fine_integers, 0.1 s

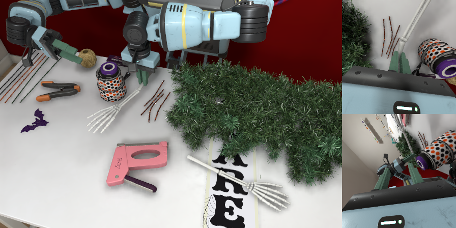R 493 -282 205, 11 97 -20, -36 -15 -92, 50. L 454 -77 109, -1 0 -100, -13 -99 0, 6. Camera 1084 197 762, -61 -17 -77, -27 96 0
49348,-28249,20475,-17255,4015,1672,4986,45432,-7668,10938,31324,-1966,-201,600

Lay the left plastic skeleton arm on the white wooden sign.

49346,-28234,20481,-17257,4012,1675,4986,49157,-5106,13346,31423,-601,-149,0
